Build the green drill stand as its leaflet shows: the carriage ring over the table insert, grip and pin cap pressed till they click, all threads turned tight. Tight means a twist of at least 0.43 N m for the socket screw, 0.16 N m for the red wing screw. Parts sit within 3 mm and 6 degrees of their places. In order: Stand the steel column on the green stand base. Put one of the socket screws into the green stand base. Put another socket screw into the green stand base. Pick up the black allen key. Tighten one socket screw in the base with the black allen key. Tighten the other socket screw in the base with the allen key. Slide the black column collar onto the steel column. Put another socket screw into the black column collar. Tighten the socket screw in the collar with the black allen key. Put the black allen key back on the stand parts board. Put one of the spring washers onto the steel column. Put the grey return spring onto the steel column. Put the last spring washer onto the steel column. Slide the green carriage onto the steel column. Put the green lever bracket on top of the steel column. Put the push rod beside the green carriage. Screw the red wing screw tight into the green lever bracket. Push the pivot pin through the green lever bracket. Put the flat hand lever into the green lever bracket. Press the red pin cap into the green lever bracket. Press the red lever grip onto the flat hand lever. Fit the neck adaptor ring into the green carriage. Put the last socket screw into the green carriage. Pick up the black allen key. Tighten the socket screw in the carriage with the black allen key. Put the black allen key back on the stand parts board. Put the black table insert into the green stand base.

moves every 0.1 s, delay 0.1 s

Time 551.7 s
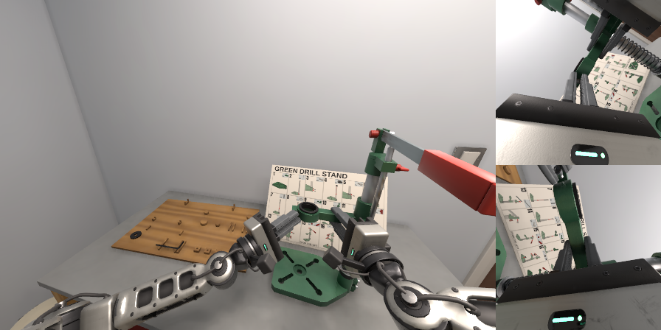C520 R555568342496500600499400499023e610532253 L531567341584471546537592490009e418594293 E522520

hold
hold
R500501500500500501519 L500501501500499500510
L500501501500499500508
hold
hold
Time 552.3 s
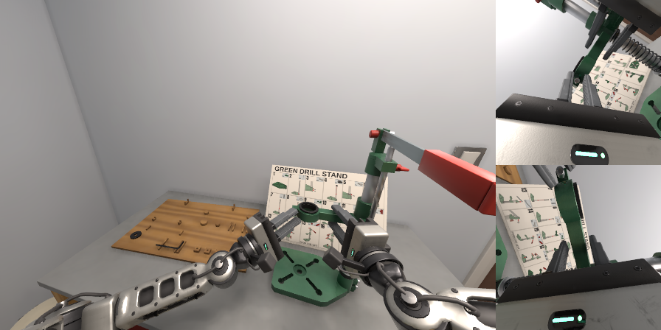C520 R555568342496500600500400500042e610533253 L531568341583471547538592490019e418594293 E522520

R501499493
R501499480
R501499472500499500500
R500499471499497501500
R499497475498493503500e513493477 L494502497
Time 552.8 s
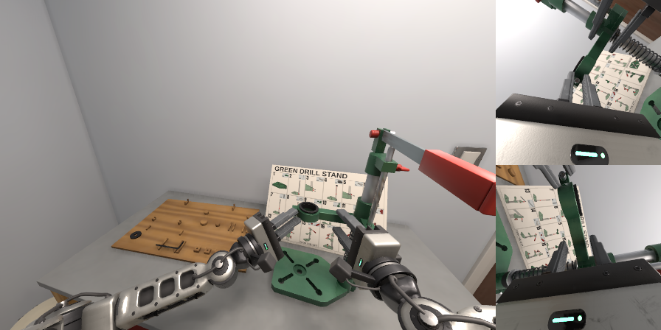C520 R555568334496500600500400500042e613533249 L531567341583471547538592490017e418594293 E522520

R498494480497488505500 L484505491
R497490483496485507500 L476506490498500501500
R497488483494483507500 L472503495493499502500
R497486482493483507500 L468500504488497503500
R499484481493484508500e512505454 L463499512485496505500
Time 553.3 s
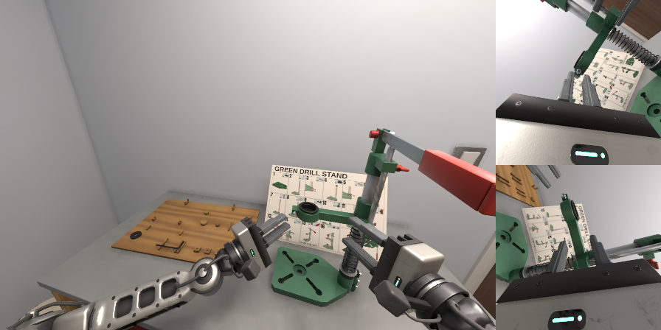C520 R554564323474505596509401508042e621529232 L522569338584475549536592486017e408591288 E522520

R500483479492485508500e510510453 L459499517483496505500
R502482477491485508500e505508457 L457500519482497505500
R504480475490485508500 L456504520482497505500
R507480473489486508500 L456506522483498505500
R512482471487488509500 L457510522483498506500
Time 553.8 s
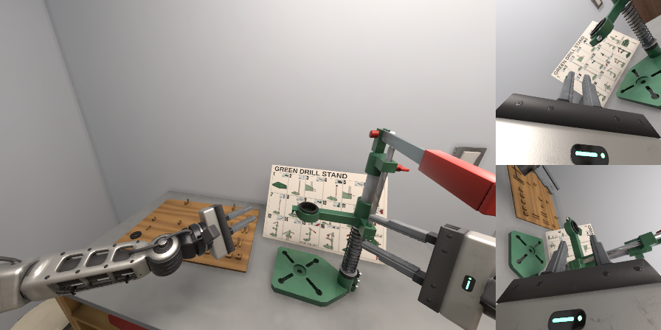C520 R555554311447513584519406527042e625532208 L500570347581499558529587460017e388563289 E522520

R517485469486490510500 L458514522483498507500
R523489470487492511500 L460519521483498507500
R529493473486494511500 L462524519483499507500
R532496477486496512500 L463527517484500508500
R533497481486499513500 L463529515484500509500
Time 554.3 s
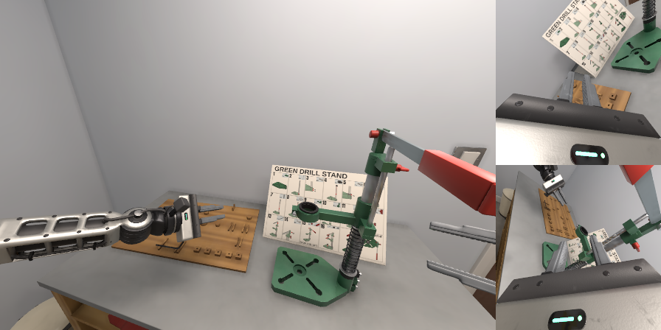C520 R566547296431521569529420553042e622538188 L478578358578528556521573435017e382542285 E522520

R531498485486501514500 L464530514485500511500
R529498488487503514500 L465531514485500512500
R527498492488506514500 L466530514486500513500
R524497494490507514500 L466530512488501514500e503522504
R522495496491508514500 L466530511489501515500
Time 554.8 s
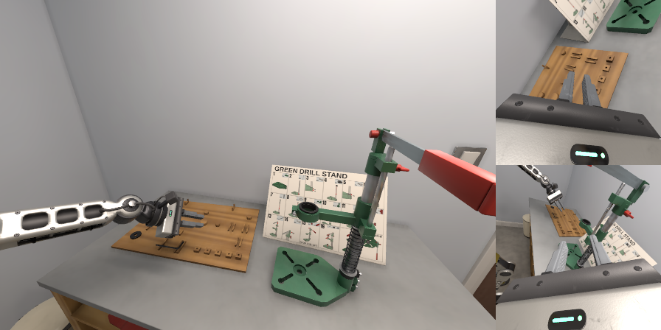C520 R582546287428519567549445568042e619542179 L459594366570557544508555417017e382544285 E522520

R520495498491509514500 L468528510490501516500
R517493500492509514500 L468527506491500517500
R515492501493510514500 L469523502493500518500
R513490503493510515500 L471518497495500518500
R510488504494510515500 L471513494496500518500
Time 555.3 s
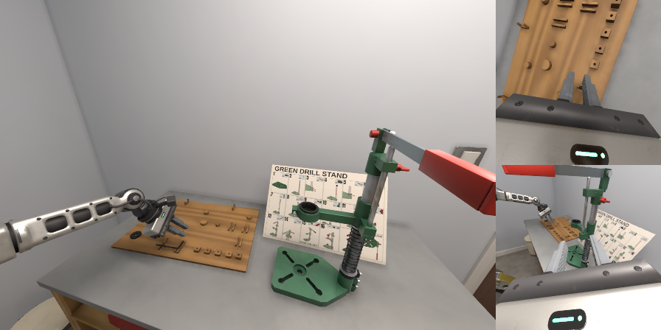C520 R592542286436512576571472564042e617544174 L441609371549582531492539408017e385553289 E522520

R507487505495510515500 L472507492496499518500
R505487505496510514500 L473502491497499518500
R503490504497507511500 L476499491498498518500
R502494503498504506500 L481498493498498517500
L487498496499498514500
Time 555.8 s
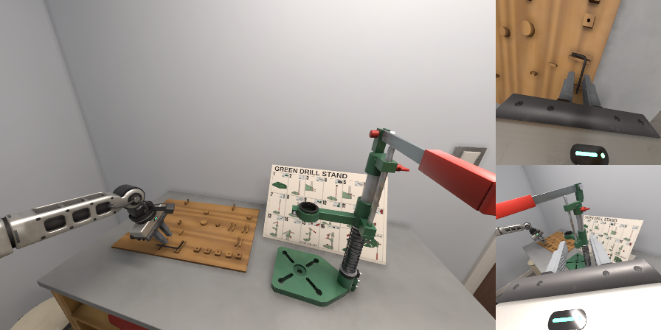C520 R596536289448504585585498552042e615545171 L427612367519595526483529406017e384550288 E522520

L493500498
R499500500500500500500 L497500499500500503500
hold
R500500500
hold
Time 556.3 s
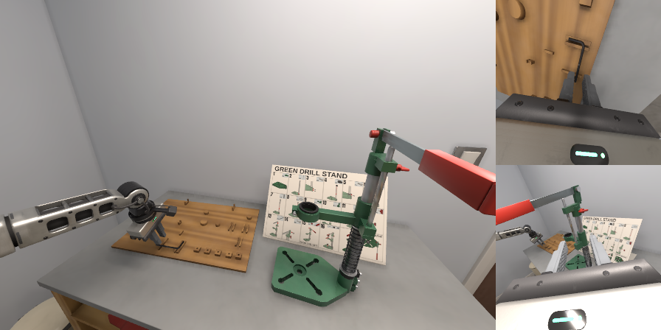C520 R596535289449504586586500551042e615544171 L423612365505597526480526405017e385550289 E522520

hold
L501511503500499500500
L502521506
L502522506
L501517505
L501515503
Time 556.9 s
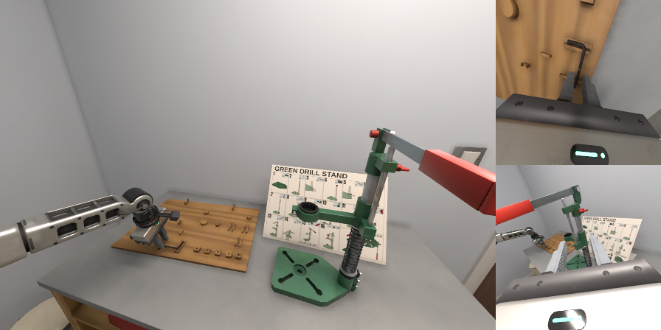C520 R596535289449504586586500551042e615544171 L424618367505597525481526405017e387555290 E522520

L501513502
L500507502
hold
hold
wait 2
R500500500500500500473 L500500500500500500483
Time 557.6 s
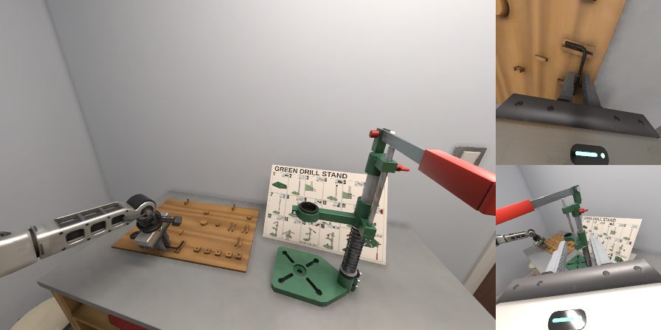C520 R596535289449504586586500551042e615544171 L424623368505597526481526405017e388558291 E522520

hold
hold
hold
R492503499500497499500 L500495500
R477510497498491495500 L500485500
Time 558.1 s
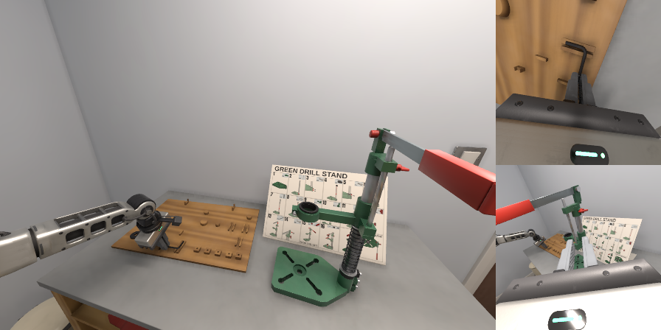C520 R596535289449504586586500551015e615544171 L424623368505597526481526405005e388558291 E522520

R468514488497487493500e500503501 L502479496501502498500
R469513473497486492500 L505481489505506493500
R470514465497487493500 L509484480508509489500
R466520470497488494500 L515485474509510487500
R462526484498491495500 L520485471510510487500
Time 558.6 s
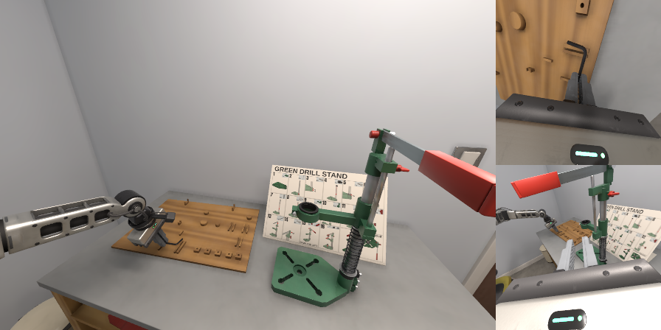C520 R582542280434514573573493568015e613547168 L426615364515594531477534409004e383546286 E522520

R460528500498493496500 L522485471510509486500
R460528511498495497500 L523485472510508485500
R461528517499495498500 L525485475511507485500
R462528519499496499500 L526485478512506486500
R463527520499497499500 L526485481513505487500
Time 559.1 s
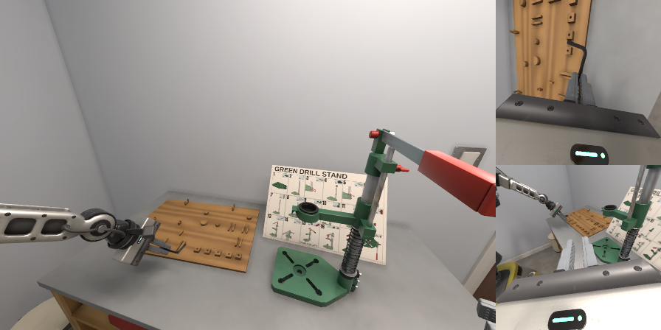C520 R561556280426521564563491577015e617544174 L438607349544579543475557422004e381521276 E522520

R465525519499498499500 L527486486513505488500
R468522518 L526489492511504490500
R471520517499499501500 L525491495510503491500
R472520518500500502500 L525492496511502491500
R471520519500502502500 L526490497512502490500
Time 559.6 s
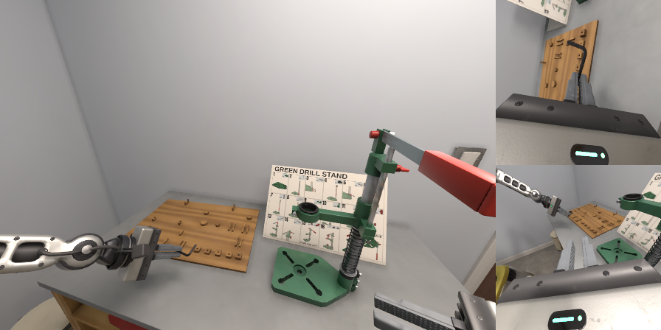C520 R542569289423522560560492580015e625541199 L451600342561557554483577438004e377528269 E522520

R471520520501504503500 L526490498512502490500e497529499
R472519521501505505500 L525491499512502491500
R473517520502507506500 L525491498512501491500
R474515521503509507500 L526491497513500491500
R475513521503510509500 L528490498515500490500
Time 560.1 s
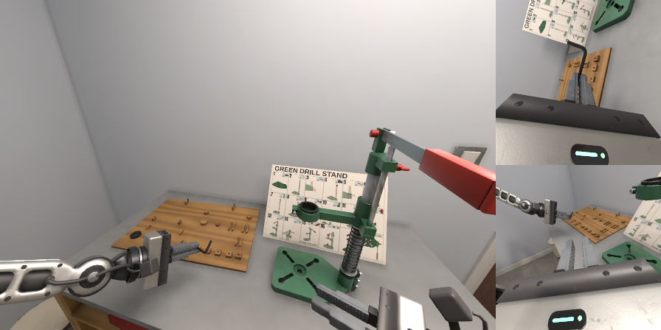C520 R526579300426515565565495576015e622559219 L465594341571532563497591458004e376538271 E522520

R482509517502509508500 L529489498516500490500
R492504510501505504500 L530489498517500490500
L531489498517499491500
R500500501 L532489498517498491500e526522540
L534489497517498491500e531522541
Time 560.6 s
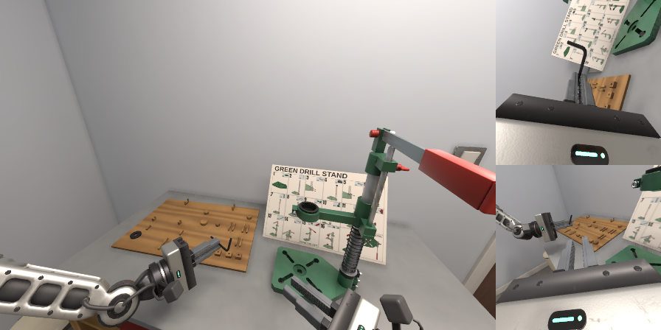C520 R519583307432506573574500568015e614577224 L481589340574499567514598486004e384547288 E522520

L536488496517498491500e536526538
L540490493517498491500
L544491488517498491500
L542493477515498492500
L536497465512499494500
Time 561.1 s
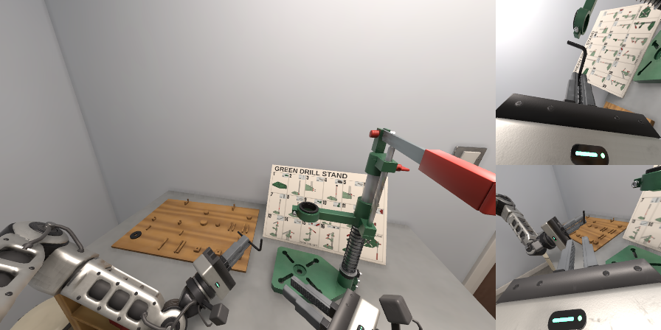C520 R518583307432506574574500568015e614577224 L502583336568465564530594518004e404562307 E522520

L522502459509499496500e531528505
L506506461507499497500
L498506472504500498500
L498503486
hold
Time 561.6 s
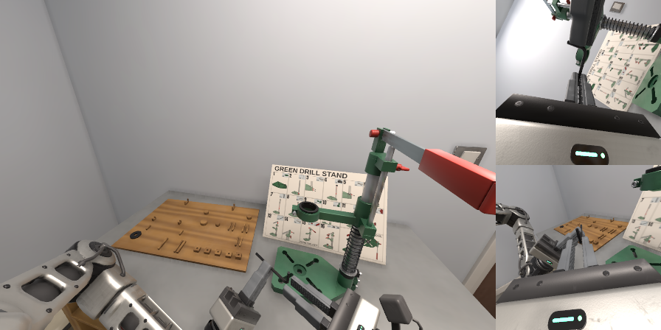C520 R518583307432506573574500568015e614577224 L511584318564450559537587533004e418576309 E522520

L500501499
hold
hold
hold
R495501505501503502500e491513501
R490501510501505503500e484521506
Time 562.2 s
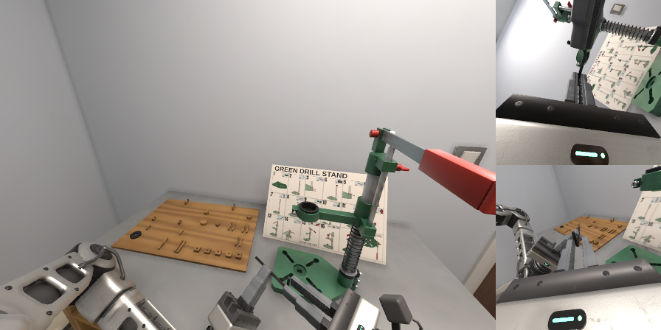C520 R518583308434505575575500567015e613579224 L511585317564450559537587533004e418576309 E522520

R489501511500504501500
R491501510500502500500
R492501510
R493500509
R495500505
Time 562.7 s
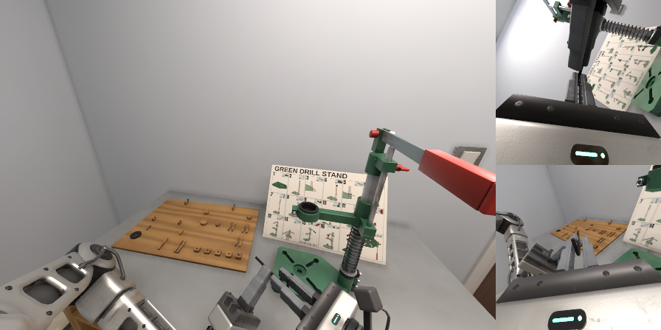C520 R513583313436504577577501564015e608583229 L511585317564450559537587533004e418576309 E522520

hold
R500500500
hold
R500500500500500500484
hold
hold
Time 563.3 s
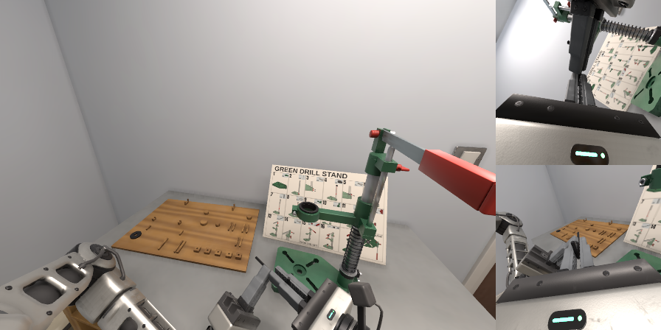C520 R512583313436504577577501564004e607583231 L511585317564450559537587533004e418576309 E522520

hold
hold
hold
L500500500501500500511
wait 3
L495503496
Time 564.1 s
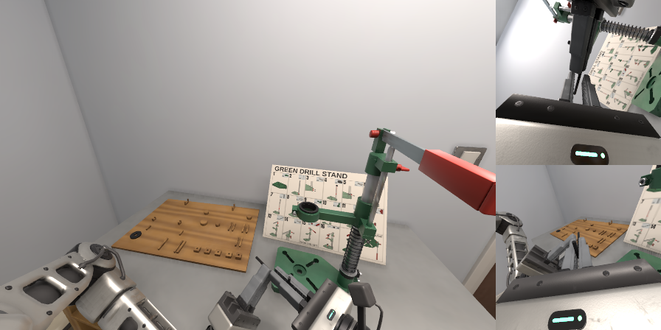C520 R512584314436504577577501564004e607583231 L511585317564450558537587534015e418576309 E522520

L488509489
L486511487
hold
R501497500501503499500
R502492499503510497500
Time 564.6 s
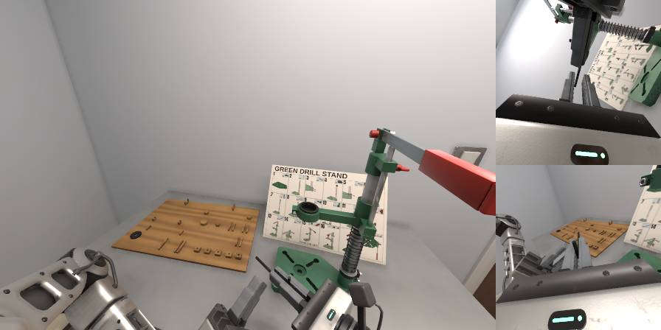C520 R512583314437504577578501563004e607584231 L506588313564450558537587534015e416578307 E522520

R501489499504515495500
R500489501504516494500
R499490504504516494500 L500500500
R498491507504517494500
R497493510504517494500 L498502499497502500500
